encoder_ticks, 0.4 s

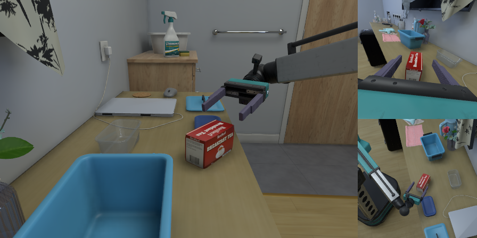R joints 109 73 233 68 -110 66, 78 -646 111, 96 13 -24, 14 -99 0, 106. Torso joints 626. Camera 568 -282 312, -62 -70 -35, -75 66 0
3283,2878,233,2817,795,2795,106,626

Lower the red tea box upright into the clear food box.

3277,2853,226,2819,824,2778,106,626
